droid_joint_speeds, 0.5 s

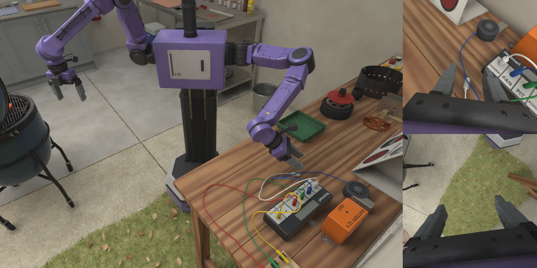R joints 166 -2 -39 108 32 -73 -23, 391 -465 1097, 0 0 -100, 0 100 0, 94. L joints 112 55 47 99 -84 -117 -12, 525 473 935, 9 78 -62, 99 -12 -1, 52. Torso joints 744. Base. Camera 1211 201 1644, -75 -11 -65, -12 99 -3

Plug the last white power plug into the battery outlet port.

[0.00, 0.00, 0.00, 0.00, 0.00, 0.00, 0.00, 0.00, -0.09, -0.14, -0.05, 0.08, -0.02, 0.04, 0.19, 0.78, 0.000, 0.000, 0.000, 0.000]
